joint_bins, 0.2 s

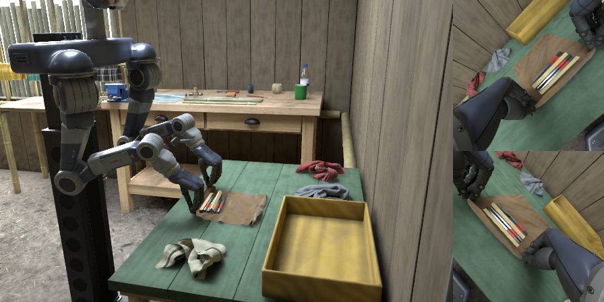R joints 38 -19 -47 122 -4 -73 -15, 365 -95 38, -1 1 -100, 95 31 0, 0, tips 13 44 125, 21 53 126, 4 48 126, -13 47 122, -28 49 109. L joints -7 -14 -11 124 -6 -74 6, 359 110 36, -2 -1 -100, -98 18 1, 0, tips 16 -41 125, 22 -52 126, 4 -48 126, -13 -47 122, -28 -49 110. Torso joints 570. Base. Camera 776 -1149 580, -26 92 -30, 97 26 -2

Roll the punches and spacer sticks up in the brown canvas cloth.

134 147 113 124 128 111 151 0 128 128 128 128 128 128 128 128 128 128 128 128 128 128 128 131 144 132 123 140 111 121 0 128 128 128 128 128 128 128 128 128 128 128 128 128 128 128 128 128 128 128
